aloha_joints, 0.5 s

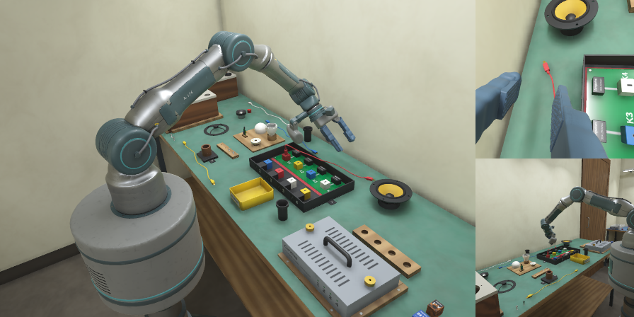R joints 10 61 70 -54 55 -31, 701 -282 110, -2 -67 -74, -83 42 -36, 42. Torso joints 253. Base. Camera -368 -791 784, 62 60 -51, 65 -75 -10
[0.170, 1.073, 1.228, -0.936, 0.965, -0.539, 0.47, 0.253, 0.000, 0.000, 0.000]

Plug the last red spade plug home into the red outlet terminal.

[0.193, 1.137, 1.183, -1.094, 0.984, -1.016, 0.50, 0.253, 0.000, 0.000, 0.000]
